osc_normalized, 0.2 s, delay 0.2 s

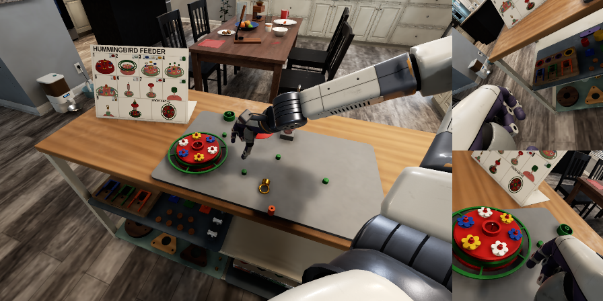R 506 -342 100, 8 26 -96, 99 -16 4, 40, tips 15 9 125, 15 85 126, 6 43 74, -10 40 66, -21 39 60. L 449 339 77, 8 -4 -100, -90 42 -9, 23, tips 17 -20 106, 16 -73 108, 6 -44 74, -10 -40 66, -21 -39 59. Base. Head -33 44. Camera 118 -46 548, 61 -39 -69, -54 -84 0

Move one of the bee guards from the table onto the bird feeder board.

[-0.232, -0.150, -0.008, 0.016, -0.004, -0.111, 0.62, 0.000, 0.031, 0.000, 0.000, -0.014, 0.000, 0.000, 0.000, 0.000, 0.000, 0.000, 0.000, 0.000, 0.000, 0.000, 0.000, 0.000, 0.000, 0.000, 0.000, 0.000, 0.51, 0.000, 0.000, 0.000, 0.000, 0.000, 0.000, 0.000, 0.000, 0.000, 0.000, 0.000, 0.000, 0.000, 0.000, 0.000, 0.000, 0.000, 0.000, 0.000, 0.000]
